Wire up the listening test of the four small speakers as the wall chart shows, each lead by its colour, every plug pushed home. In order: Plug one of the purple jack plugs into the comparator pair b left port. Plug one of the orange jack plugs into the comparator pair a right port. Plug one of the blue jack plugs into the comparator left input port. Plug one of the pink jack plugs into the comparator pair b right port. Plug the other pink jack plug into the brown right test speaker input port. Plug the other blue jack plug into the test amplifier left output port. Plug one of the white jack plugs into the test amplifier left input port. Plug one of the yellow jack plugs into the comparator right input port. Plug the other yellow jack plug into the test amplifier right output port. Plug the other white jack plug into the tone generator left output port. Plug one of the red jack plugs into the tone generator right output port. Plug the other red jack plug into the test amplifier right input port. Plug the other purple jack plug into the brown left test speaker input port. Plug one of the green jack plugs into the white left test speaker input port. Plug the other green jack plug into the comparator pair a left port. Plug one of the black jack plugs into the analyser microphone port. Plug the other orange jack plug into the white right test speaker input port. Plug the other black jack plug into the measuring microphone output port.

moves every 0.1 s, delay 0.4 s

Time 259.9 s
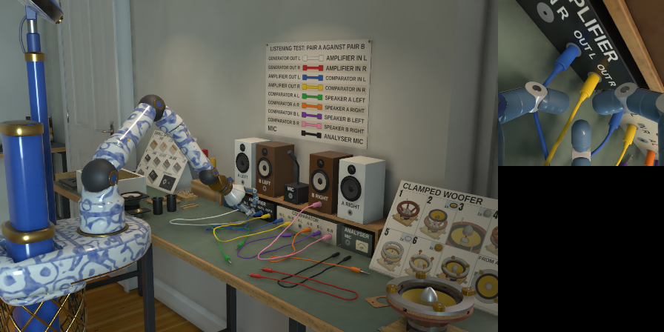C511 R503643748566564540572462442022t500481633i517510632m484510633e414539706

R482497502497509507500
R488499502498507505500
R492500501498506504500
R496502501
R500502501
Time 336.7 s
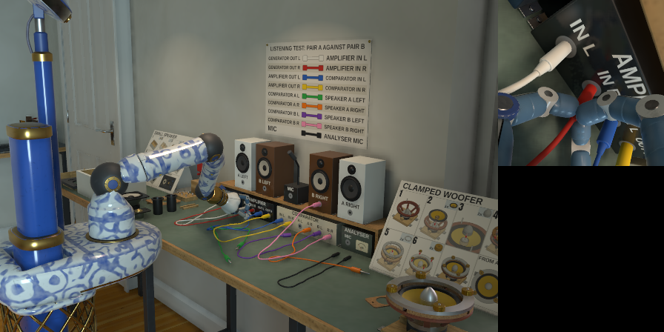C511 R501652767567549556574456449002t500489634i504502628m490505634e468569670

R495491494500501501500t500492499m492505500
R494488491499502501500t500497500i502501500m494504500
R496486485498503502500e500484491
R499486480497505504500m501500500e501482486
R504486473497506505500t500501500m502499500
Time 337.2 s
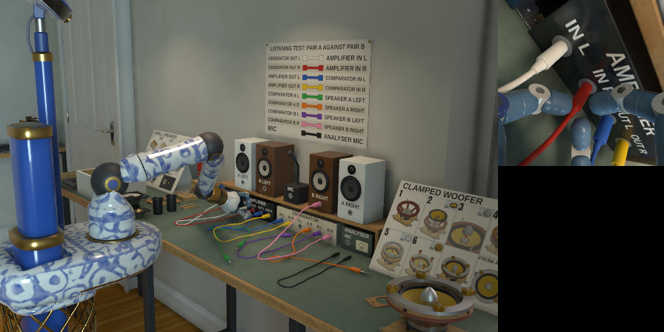C511 R500650766568548556574456448021t500481632i516509633m484509632e468568670

R508488468496507506500
R515491463496508507500m502499500
R520494460496509508500
R525495458496509508500e501483472
R526496457496508507500e501486471
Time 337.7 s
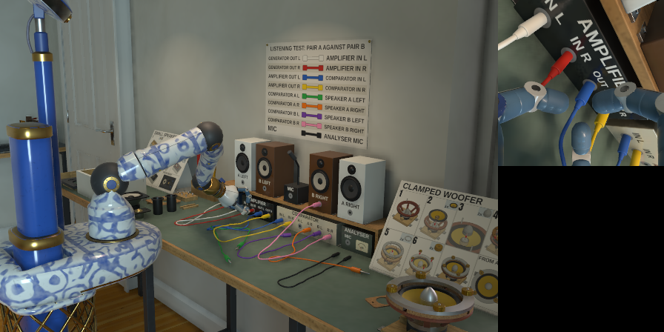C511 R500643755568555548572459444024t500480632i517510633m482511632e468559663

R527498457496508507500e500486473
R527498457496509508500e498487476
R527498459496509508500e498489478
R525500463497508507500
R522501469497507506500
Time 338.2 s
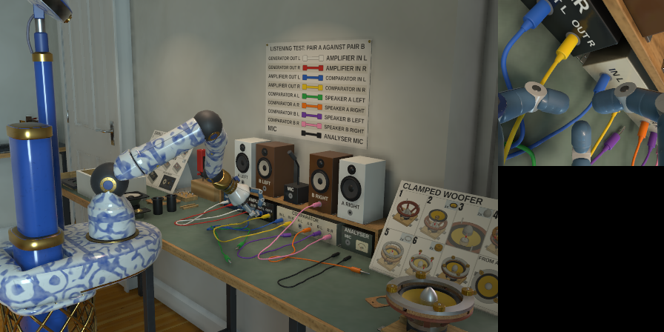C511 R512641732566567534568464436023t500480632i517510633m483510632e468549649

R519502475497505505500
R515502482498504504500
R511502488499503503500
R507503493499502501500
R505503497
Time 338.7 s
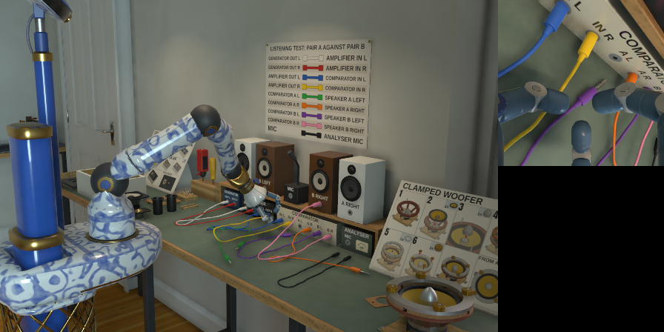C511 R525641712561577520563469429023t500480632i517510633m483510632e468543638

hold
R500501500
hold
hold
hold
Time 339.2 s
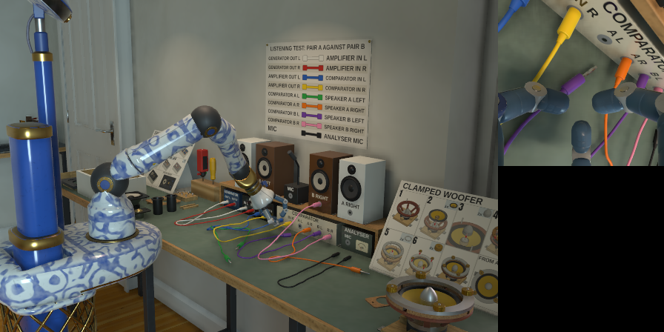C511 R530643707559579517561470427023t500480632i517510633m483510632e468544636

hold
R501501500500498501500t500498500i502501499m498501500
R503502501500496501500
R505503501500492500500t500499500i502501500
R506504501500488500500
R507506501500485500500e505508488
R509507502500484501500e506510488
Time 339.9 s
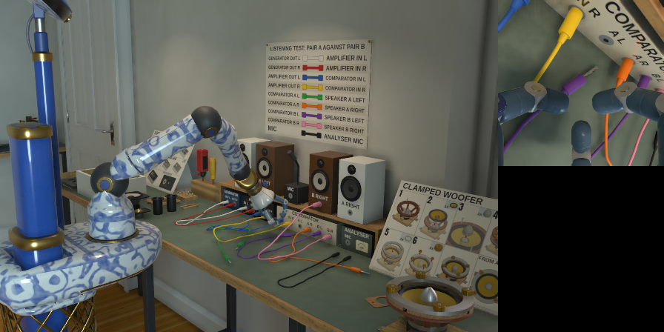C511 R530643707558579518563470428024t500479632i517510633m483510632e468544636

R509508502500484501500
R509509502500485500500
R508509502501489500500
R506508501501492500500
R504506500
